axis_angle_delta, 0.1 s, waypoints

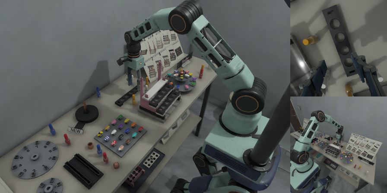R 601 -26 80, -1 3 -100, 100 -9 -1, 60. Base. Camera -21 687 796, 46 -60 -65, -79 -61 0

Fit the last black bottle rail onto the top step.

position: 2.0 0.2 -1.8; rotation: -0.35 -0.05 0.94 4.6
base: 0.0 0.0 0.0
